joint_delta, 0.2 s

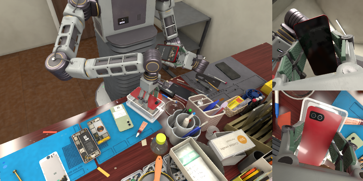R joints 65 36 -67 103 -108 102 39, 545 -117 843, 0 -1 -100, 36 -93 0, 71. L joints 13 12 -14 103 -48 72 -14, 486 18 1025, -14 -85 51, -41 52 75, 71. Torso joints 247. Camera 999 -431 1505, -59 32 -74, 46 89 1

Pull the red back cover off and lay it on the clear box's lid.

R491503495499492488497490 L500500500500500500500490
